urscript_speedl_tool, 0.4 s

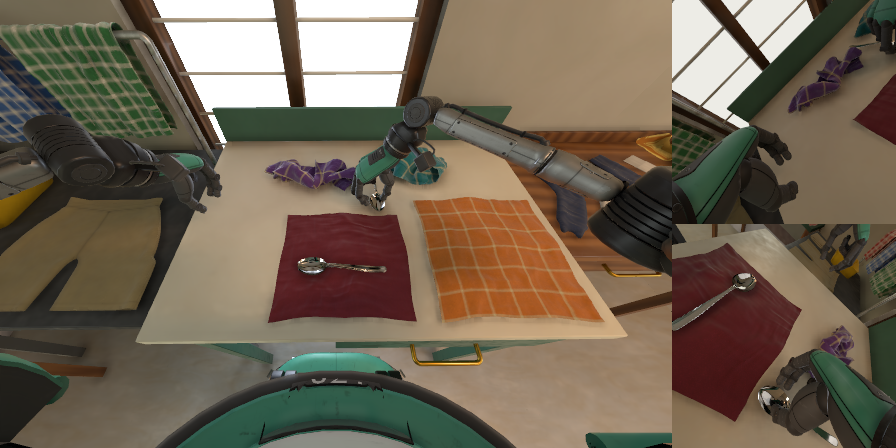R 98 422 385, 21 98 1, -98 21 -1, 27, tips 14 26 124, 24 68 125, 7 68 125, -10 40 66, -21 39 60. L -274 357 321, 0 100 0, -18 0 -98, 30, tips 15 -24 124, 24 -69 125, 7 -70 125, -10 -40 66, -21 -40 59. Base. Head 0 48. Camera 1302, 0 81 58, 100 0 0

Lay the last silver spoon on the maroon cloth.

speedl(in_tool([0.000, 0.003, 0.014, 0.00, 0.00, 0.00]), a=5) # right
rq_move(183) # right
set_thumb([0.000, 0.000, 0.000]) # right
set_index([0.000, 0.000, 0.000]) # right
set_middle([0.000, 0.000, 0.000]) # right
set_ring([0.000, 0.000, 0.000]) # right
set_little([0.000, 0.000, 0.000]) # right
speedl(in_tool([0.000, 0.000, 0.000, 0.00, 0.00, 0.00]), a=5) # left
rq_move(175) # left
set_thumb([0.000, 0.000, 0.000]) # left
set_index([0.000, 0.000, 0.000]) # left
set_middle([0.000, 0.000, 0.000]) # left
set_ring([0.000, 0.000, 0.000]) # left
set_little([0.000, 0.000, 0.000]) # left
set_base([0.000, 0.000, 0.000])
set_head([0.00, 0.00])
